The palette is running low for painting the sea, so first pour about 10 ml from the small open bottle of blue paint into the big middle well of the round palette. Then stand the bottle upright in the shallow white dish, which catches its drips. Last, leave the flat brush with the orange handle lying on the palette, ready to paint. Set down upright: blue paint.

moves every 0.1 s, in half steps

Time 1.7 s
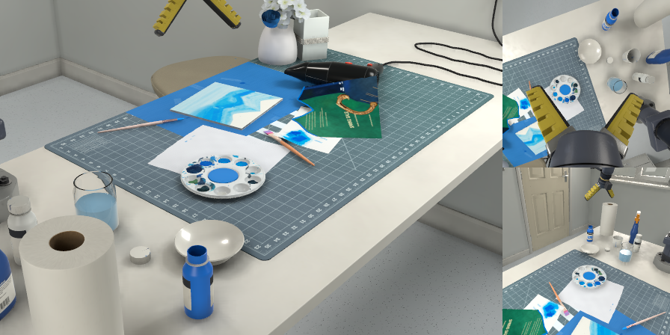C530 R479595522514592464410496456088e426530540

hold
R501504496501498498500
R502512486503494497500
R504522474504488495500
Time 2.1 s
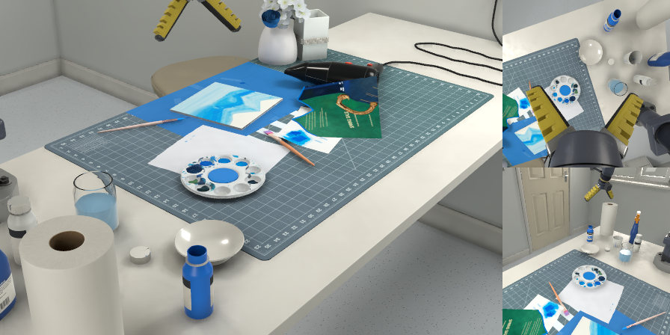C530 R479596520516593466412499453088e426530539

R504534461505482494500
R504546443506474490500
R504556430504468485500
R503568419503464481500
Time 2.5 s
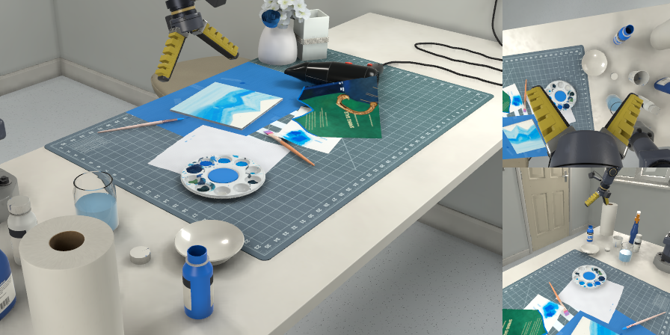C530 R480607507530592475424507436088e425532527

R498578409500460479500
R493584403495458475500
R490584400489460473500
R486580402483462470500
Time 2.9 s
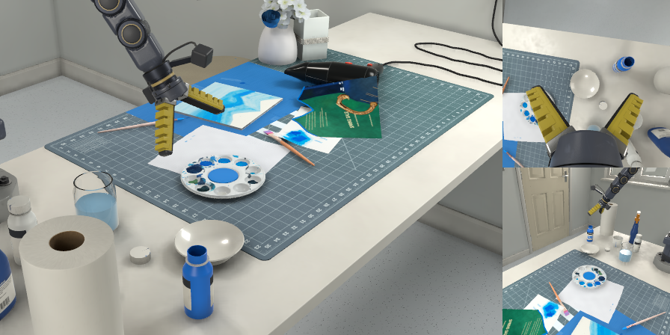C530 R479625486553583483449516416088e425542505

R482580401477464468500
R478580405475468468500e518586426
R477572415475474471500
R476564430475480476500
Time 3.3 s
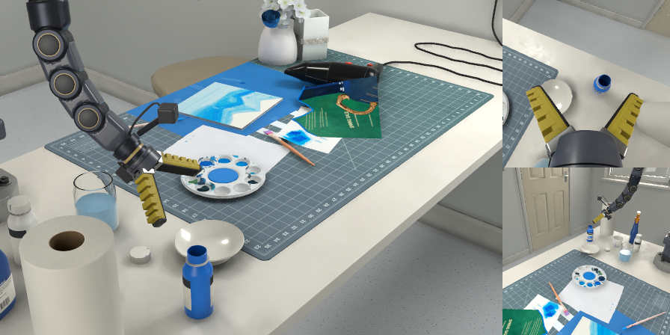C530 R475641467574566484472508404088e429559488

R480552443479484482500e526588485
R485540459483488486500e521574497
R491526474489492488500e510554498
R494516485e504534498
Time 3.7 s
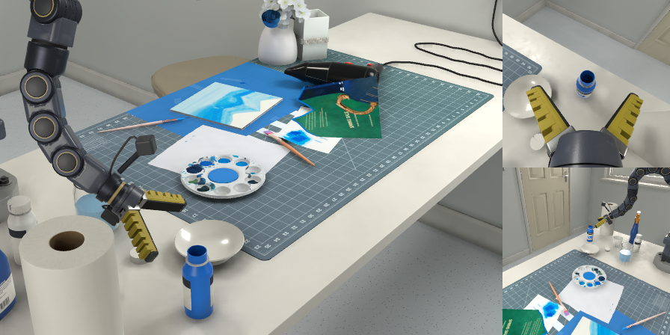C530 R472649459581556484480501402088e433575486

Re503512500
R501500498498500499500
hold
hold
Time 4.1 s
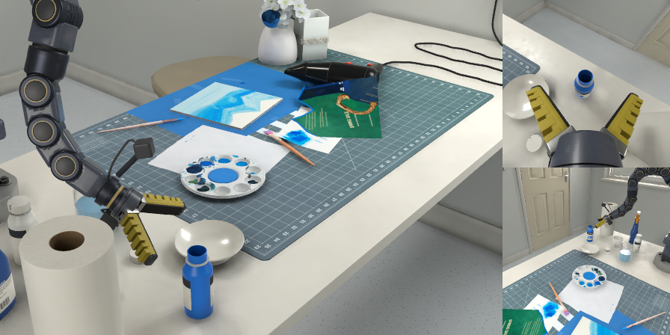C530 R472649458581556483480500402088e433577486

R503506500
R508512499500500500496
R514524496e513528509
R519538496499500502493e518544513
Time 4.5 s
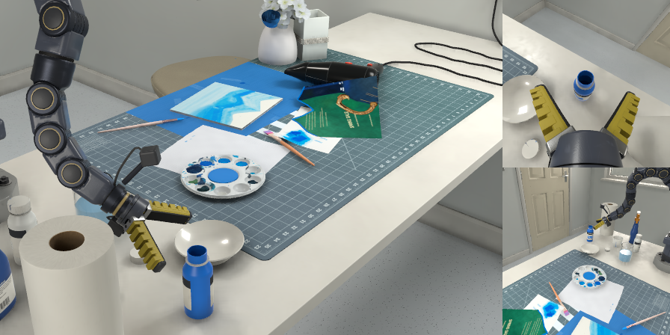C530 R474653458581556483480500402082e435580487

R525548495e517548501
R529552493
R526550494
R521544494
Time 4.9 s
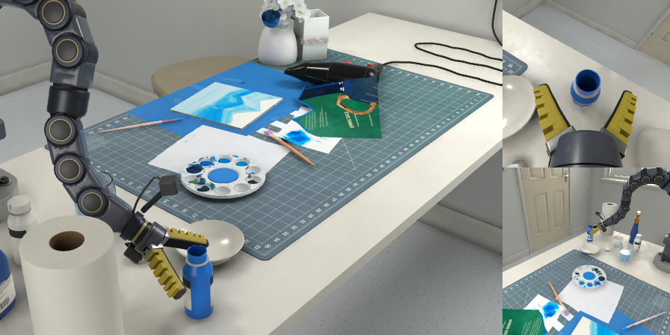C530 R480664457581556483480499402081e438590485

R514532496
R507522498
R506512500
R503504500
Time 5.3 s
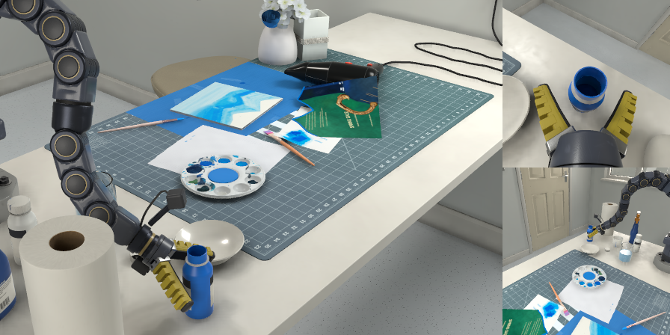C530 R482668456581556483480499402081e438595482

hold
R500500500500500500460
R500500500500500500460
R500500500500500500460
